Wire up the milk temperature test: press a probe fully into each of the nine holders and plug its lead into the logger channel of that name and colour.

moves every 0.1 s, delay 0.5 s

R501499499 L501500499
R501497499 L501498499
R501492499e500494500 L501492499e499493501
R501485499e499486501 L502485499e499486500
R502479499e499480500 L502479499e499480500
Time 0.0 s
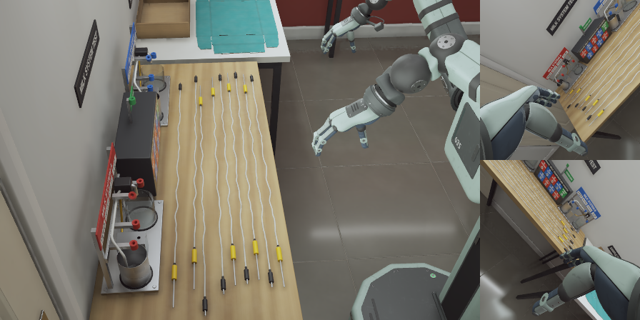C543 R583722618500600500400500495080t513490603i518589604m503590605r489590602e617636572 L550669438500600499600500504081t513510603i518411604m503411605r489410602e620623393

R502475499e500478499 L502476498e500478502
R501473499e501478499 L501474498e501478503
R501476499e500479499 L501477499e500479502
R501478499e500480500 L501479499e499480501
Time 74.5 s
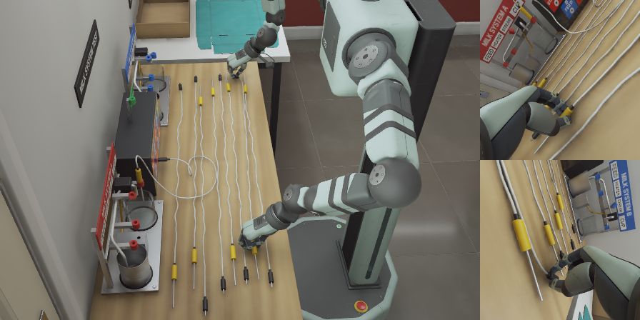C543 R496759637490594532404499472001t508528604i519546605m505537556r491532550e520647642 L508759444501600498600499505008t513469603i519448605m506449604r491463547e568662405

Rt502500501i495509500m500500503r500501502
Rt501504500i497504500r500501502
Rt501512498i501490499m500500499r500501500
Rt502519494i503481496m500500497r500500498
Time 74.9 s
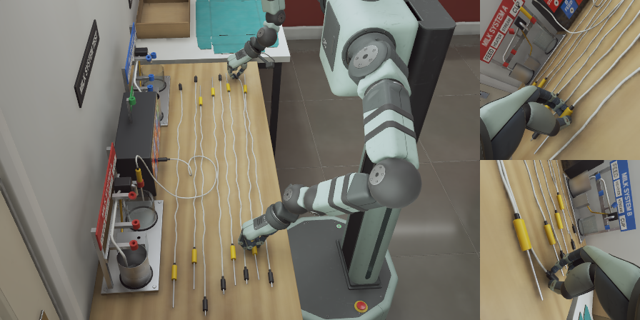C543 R496759637490594532404499472005t510525604i518549605m505537557r491532551e520647642 L508759444501600497600499505008t513469603i519448605m506449604r491463547e568662405

Rt502520493i503479494
Rt500492501i500502501m500500502r500500501
Rt499488503i499505502 Lm499508496
Rt499487503i499506502
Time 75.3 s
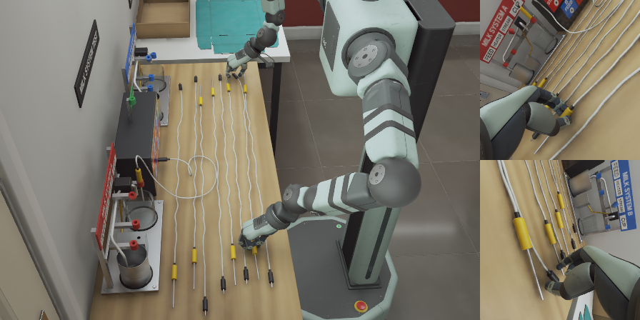C543 R496759637490594533404500472015t512521605i512562605m505537562r491533555e520648642 L508759444501600497600499505008t513469603i519448605m506449604r491463547e568662405

R501488503t500493501r500500501
R501468507t500496501i500501500
R500459509t500501500i500499500
R501467510t500502500
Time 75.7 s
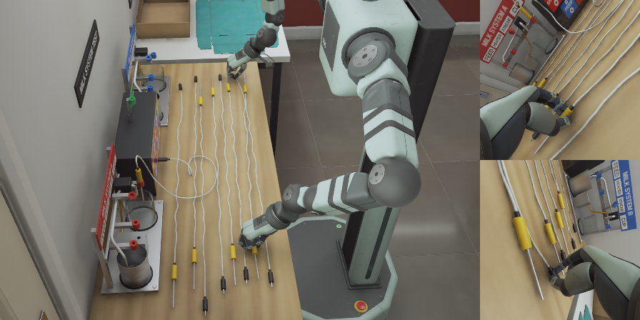C543 R496759638490594532404499472000t513532602i513552604m505536559r491534553e520648642 L508759444501600497600499505008t513469603i519448605m506449604r491463547e568662405

R501481508
R501492505
R501497502
hold
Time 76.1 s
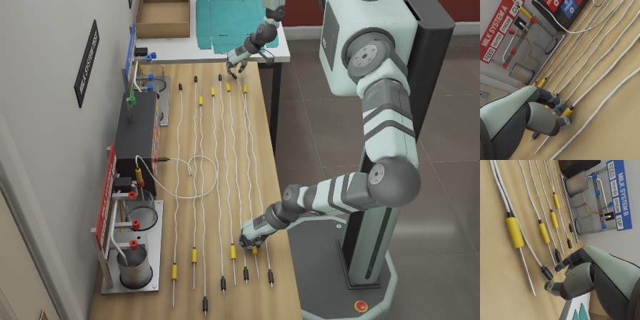C543 R496753639490594532404499472014t512520605i512558606m505536562r491534555e520641642 L508759444502600497600499505007t513469603i519448605m505449604r491463547e568662405

hold
hold
R500510495500495500500e504511506
R500522491500490500500e503523509
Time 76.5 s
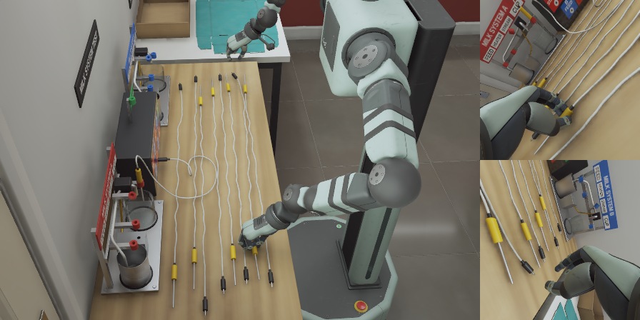C543 R496744642490594532404499472012t512522605i513557606m505536562r491534555e521632640 L508759444501600497600499505007t513469603i519448605m505449604r491463547e568662405

R501530491500489500500e502531509
R501531491500490500500
R501525493500494500500
R501515495
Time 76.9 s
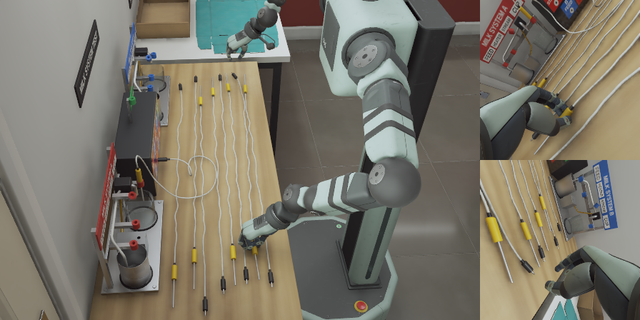C543 R496744642490594532404499471012t512522605i513557606m505536562r491534555e521632640 L508759444501600497600499505007t513469603i519448605m505449604r491463547e568662405

R501506498500499501500
R501501499
R501500500500500500500
hold
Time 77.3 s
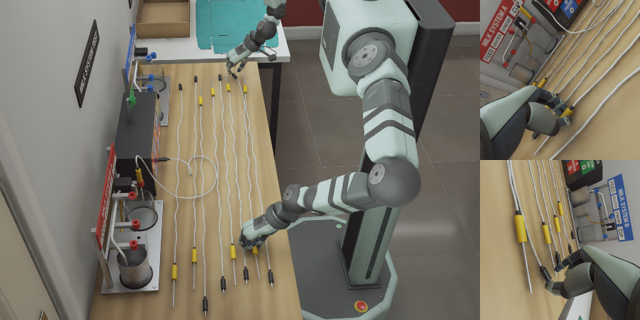C543 R496756638485594531410500457012t512522605i513557606m505536562r491534555e522644644 L509759444502600497600499505007t513469603i519449605m505449604r491463547e568662405

Rt501501500
Rt501502500i500497500
Rt501505500i501494500
Rt501506500
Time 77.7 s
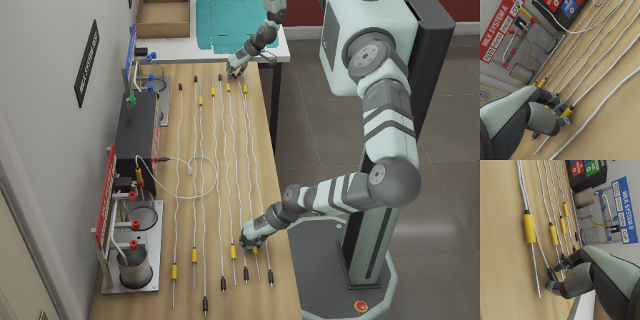C543 R496759637484594530410499456012t512522605i513557606m505536562r491534555e522648644 L509759444501600497600499505007t513469603i519449605m505449604r491463547e568662405

Rt501506500i501494500
Rt500506500i500494500
Rt500506500i500494500
Rt500501500i500494500
Rt501509497i501491497
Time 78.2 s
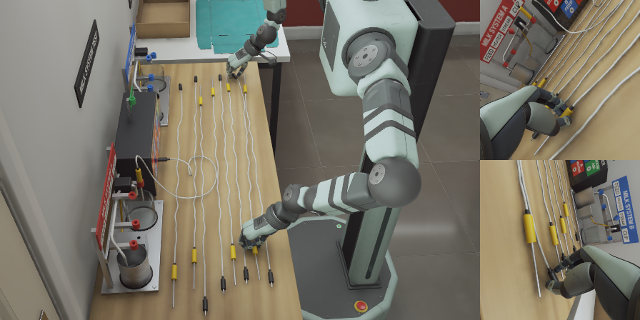C543 R496759637485594531410499456008t512524605i513553606m505536562r491534555e522648644 L509759444501600497600499505007t513469603i519449605m505449604r491463547e568662405

Rt502516494i503484493m500500497r500500498
Rt503523490i504479489
Rr500500497
Rt503522491i504478490m500500497
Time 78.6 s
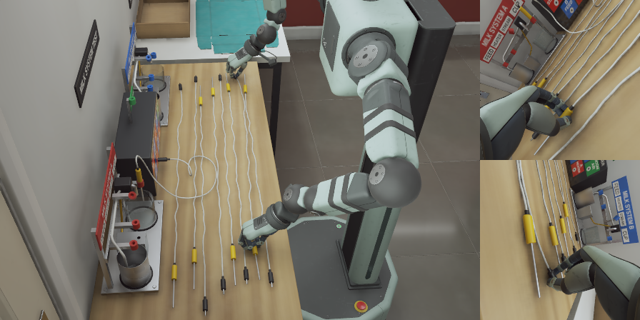C543 R496759637484594530410499456002t512528605i513549606m505536562r491534555e522648644 L509759444501600497600499505007t513469603i519449605m505449604r491463547e568662405

Rr500500498
Rm500500497r500500498
hold
Rm500500498r500498498
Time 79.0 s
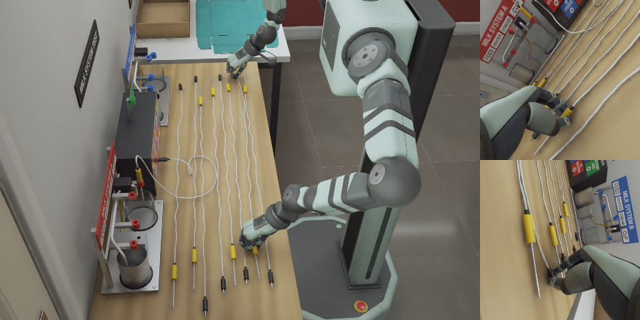C543 R495759637484594530410499456000t512530604i514548606m505537560r491534554e522648644 L509759444501600497600499505007t513469603i519449605m505449604r491463547e568662405

hold
Ri503481491
hold
hold
Ri502481492
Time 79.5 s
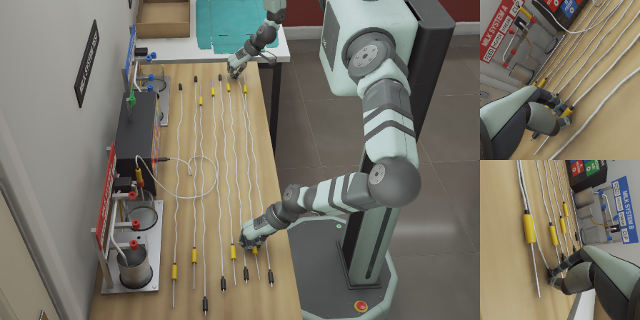C543 R495759637484594530410499456000t512530604i514548606m505537556r491534551e522648644 L509759444501600497600499505007t513469603i519449605m505449604r491463547e568662405

hold
hold
hold
hold
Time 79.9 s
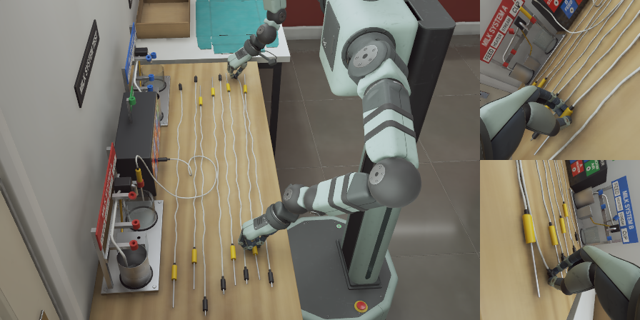C543 R495759638484594531410499457000t512530604i515548606m505537555r491532549e522648644 L509759444501600497600499505007t513469603i519449605m505449604r491463547e568662405

Rt502511497i501490497
Rt501500500i501500500
Rt500499500i500501500 Lt500487495i500508497m499507497
hold
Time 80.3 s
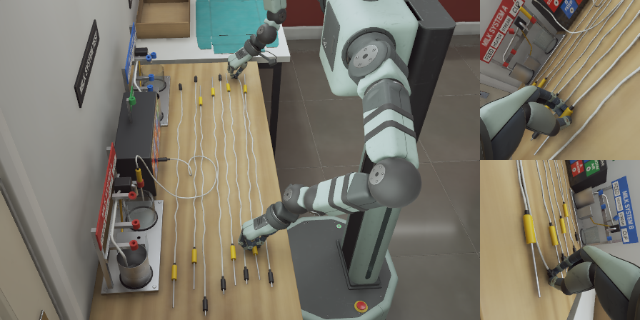C543 R496759637484594530410499457000t511530604i514548606m505537555r491532549e522648644 L509759444501600497600499505007t513469603i519449605m505449604r491463547e568662405

Rt500500499i500502500
hold
Rt500497500i499507500
Rt501493500i499511500m500500502r500501503
Ri498512499r500501504
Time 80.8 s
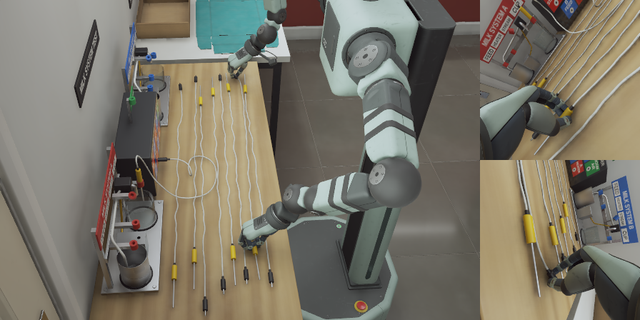C543 R496759637484594530410499457002t511527605i514548606m505537555r491532549e522648644 L509759444501600497600499505007t513469603i520449605m505449604r491463547e568662405

Rt501497500m500498504
Rt501500500i498506499m500500505r500501503
Rt501502500i499498500m500500505r500501502
Ri500496501m500501503r500501502
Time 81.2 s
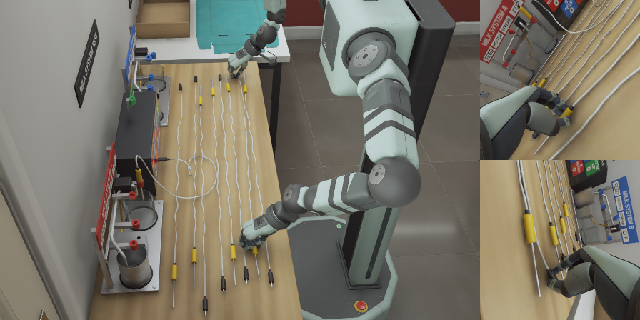C543 R496759637484594530410499456005t511526604i514550605m505537555r491532549e522648644 L509759444501600497600499505007t513469603i520449605m504449604r491463547e568662405

hold
hold
Rt501502500i500498500
Rt502502500
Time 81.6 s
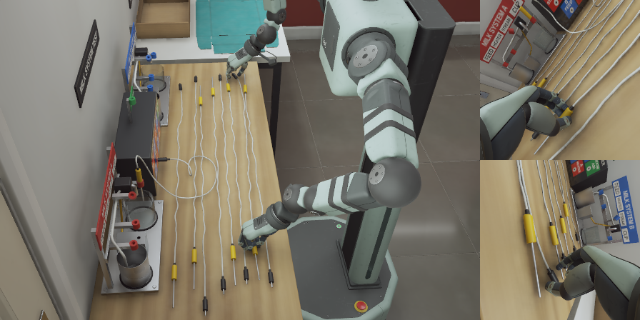C543 R496759637485594530410499456015t512521604i512561605m505536560r491533554e522648644 L509759444502600497600499505008t513469603i520449605m504449604r491463547e568662405

R500499499
R500498500t502501500
R501498500t501500500
Rt499499500
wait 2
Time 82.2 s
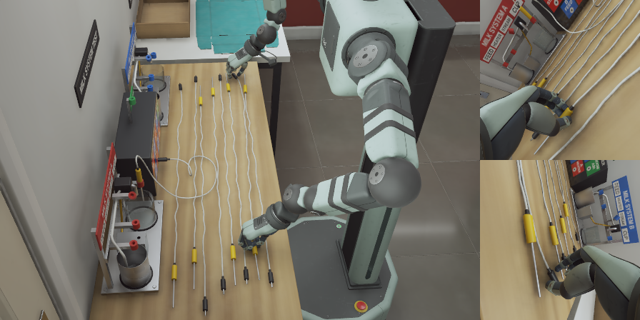C543 R496759637485594530410499456011t512523605i512557606m505536562r491534555e522648644 L509759444502600497600499505008t513469603i520449605m504449604r491463547e568662405

R500479506
R500460511
R501462510
R502475507
R501487505
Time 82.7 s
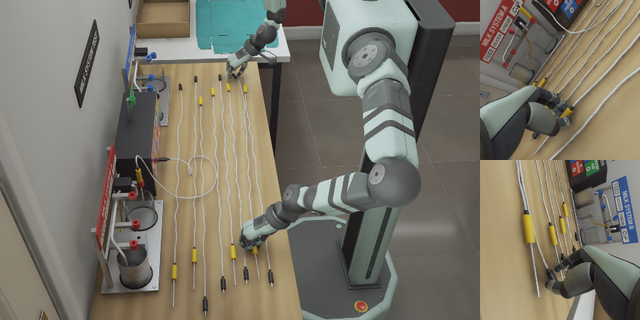C543 R496759637485594530410499456011t513523605i512556606m505536562r491534555e522647644 L509759444502600497600499505008t513469603i520449605m504449604r491463547e568662405

R500495502
hold
R501499500
hold
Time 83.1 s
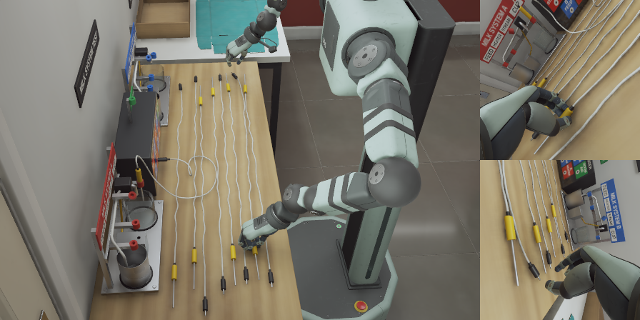C543 R495747641484594530410499456011t513523605i512556606m505536562r491534555e522636642 L509759444501600497600499505008t513469603i520449605m504449604r491463547e568662405

hold
R501512495500499500500
R502524491500498500500
R502530490500498500500
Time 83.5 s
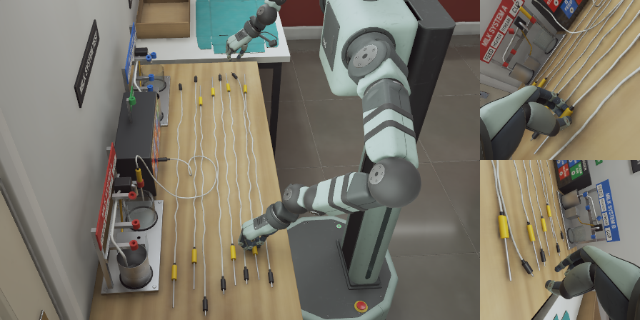C543 R495743642484594530410499456011t513523605i512556606m505536562r491534555e522632641 L509759444502600497600499505008t513469603i520449605m504449604r491463547e568662405

R502530491500498500500
R502523494
R502515496
R501506498
R501501499
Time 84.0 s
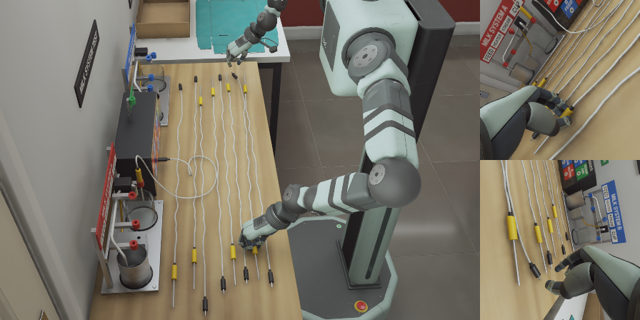C543 R496750640484594530411499455011t513523605i512556606m505536562r491534555e522637643 L509759444502600497600499505008t513469603i520449605m504449604r491463547e568662405

R500500500
hold
Rt501502500i500497500
Rt501505500i501494500
